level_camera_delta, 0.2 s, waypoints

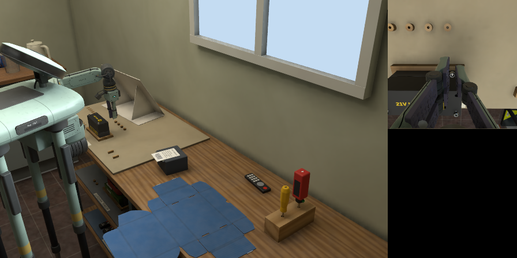R -457 855 1875, 1 100 1, 57 0 -82, 8. Base. Camera 980, -1 45 89, 100 3 0

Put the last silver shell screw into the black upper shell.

R475481476499500501497 B500500500
